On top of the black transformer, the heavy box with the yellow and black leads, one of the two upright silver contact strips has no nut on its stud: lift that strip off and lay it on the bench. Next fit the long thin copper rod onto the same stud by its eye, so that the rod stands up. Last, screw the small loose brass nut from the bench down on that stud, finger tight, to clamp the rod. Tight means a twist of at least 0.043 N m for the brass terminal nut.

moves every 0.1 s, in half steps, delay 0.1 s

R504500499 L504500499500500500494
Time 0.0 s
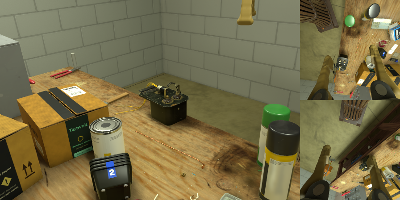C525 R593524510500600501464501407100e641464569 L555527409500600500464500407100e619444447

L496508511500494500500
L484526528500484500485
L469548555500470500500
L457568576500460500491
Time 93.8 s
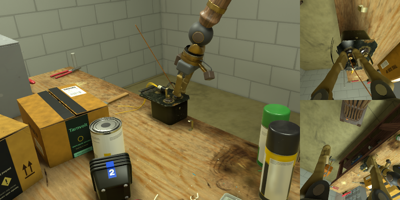C525 R594525512500600501464501407100e642465571 L521594465470594518449500414015e582479435

L502498494500558500500
L500498494500592500500
L500498494500608500500
L500498494499604502500
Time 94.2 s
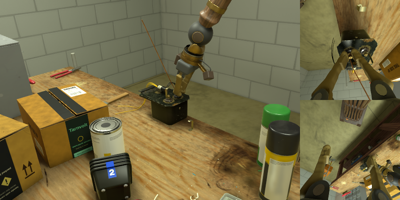C525 R594525512500600501464501407100e642465571 L521593465474594524435501424009e581481428

L500498494499588502500
L500498494499558502500
hold
hold
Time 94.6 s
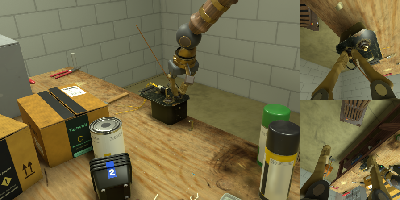C525 R594525512500600501464501407100e642465571 L521593465488594533407501463009e579492412

hold
L502498494499500502500
hold
hold
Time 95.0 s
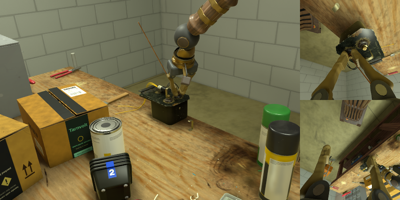C525 R594525512500600501464501407100e642465571 L521593465490593534404501471009e579493412

hold
L503498497500454500506
L504500499500406500500
L508498503498370499500
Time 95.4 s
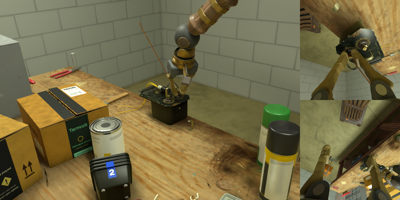C525 R594525512500600501464501407100e642465571 L520594465489593534406501467014e579492412

L508496501497364501500
L503492497499398504500
L502494494499446504493
L502496494499510502500
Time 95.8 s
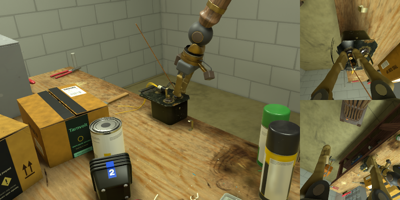C525 R594525512500600501464501407100e642465571 L521594465470594518449500414015e582479435

L502498494500560500500
L500500494500594500500e466576383
L500498494500608500500
L500498494499602502500
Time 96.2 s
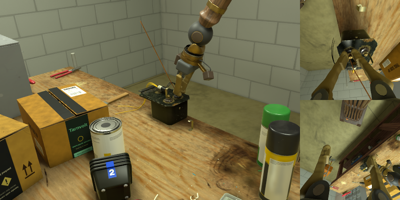C525 R594525512500600501464501407100e642465571 L521593465474594524434501425009e581481427

L500498494499588502500
L500498494499558502500
L502498494499524502506
L503498497499464502500
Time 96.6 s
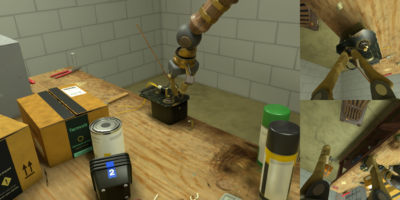C525 R594525512500600501464501407100e642465571 L521594465489594534406501466009e579491413

L506500500499412502500
L508498503499374502500
L506496502499366502500
L503494497499398502500
